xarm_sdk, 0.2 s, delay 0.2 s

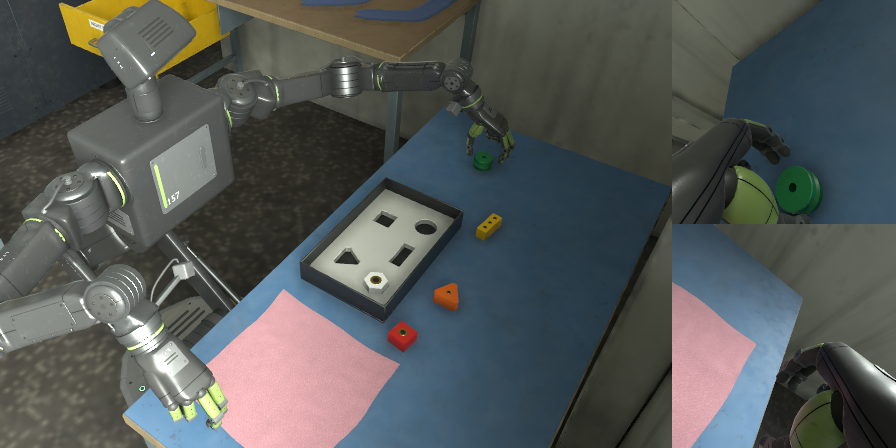R 490 -367 141, 0 -1 -100, 100 -5 0, 57, tips 15 11 124, 24 82 125, 6 83 125, -10 40 66, -22 39 59. L 534 591 39, 0 1 -100, -97 -26 0, 62, tips 15 -8 125, 24 -86 125, 6 -85 125, -10 -40 66, -21 -39 60. Base. Camera 945 -641 983, -42 59 -69, 82 58 0
right.set_servo_cartesian([490.1, -367.0, 141.1, 180.0, 0.3, 87.0])
right.set_gripper_position(503)
right.move_thumb(14.9, 10.8, 124.4)
right.move_index(23.7, 82.2, 125.4)
right.move_middle(5.9, 82.9, 125.3)
right.move_ring(-9.9, 40.4, 65.5)
right.move_little(-21.6, 39.3, 59.4)
left.set_servo_cartesian([534.4, 590.7, 38.8, 179.9, 0.4, -75.0])
left.set_gripper_position(553)
left.move_thumb(15.0, -8.0, 124.6)
left.move_index(23.6, -85.5, 125.5)
left.move_middle(5.9, -85.4, 125.4)
left.move_ring(-9.6, -40.3, 65.7)
left.move_little(-21.3, -38.8, 59.5)
base.move(0.0, 0.0, 0.0)

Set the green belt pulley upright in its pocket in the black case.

right.set_servo_cartesian([490.0, -367.1, 141.2, 180.0, 0.3, 87.0])
right.set_gripper_position(504)
right.move_thumb(15.0, 10.1, 124.4)
right.move_index(23.8, 83.0, 125.4)
right.move_ring(-9.9, 40.4, 65.4)
right.move_little(-21.4, 39.3, 59.5)
left.set_servo_cartesian([534.4, 591.2, 28.5, 180.0, 0.3, -74.9])
left.set_gripper_position(556)
left.move_thumb(15.2, -8.5, 124.5)
left.move_index(23.5, -85.7, 125.5)
left.move_middle(5.9, -85.2, 125.4)
left.move_ring(-9.7, -40.5, 64.9)
left.move_little(-21.0, -38.8, 59.5)
base.move(0.1, 0.1, 0.0)
